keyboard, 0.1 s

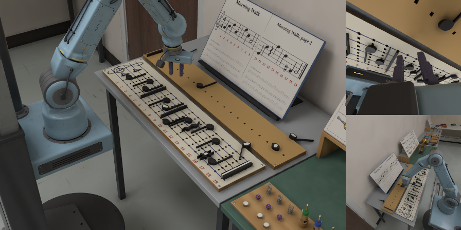R -8 966 1526, 0 100 1, 96 0 -27, 28. Base. Camera 1038, 0 61 79, 100 1 0

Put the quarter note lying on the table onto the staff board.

> d3 w26 q6
